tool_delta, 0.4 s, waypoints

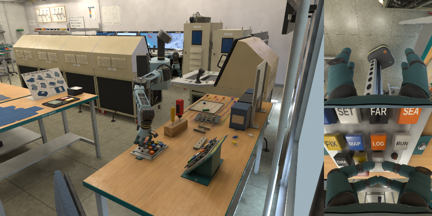R -127 677 1174, -17 98 10, -52 0 -86, 12, tips 19 -13 107, 19 15 107, -19 5 108, -19 -5 108. L 140 508 2362, 0 100 0, 87 0 -50, 112, tips 19 66 131, 19 -66 131, -19 -66 131, -19 66 131. Base. Camera 703, 0 35 94, 100 1 0

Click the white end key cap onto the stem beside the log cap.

R500502496501499500488t500513491i500480486m500484484r500516484 L496502498500500500500 B500500500
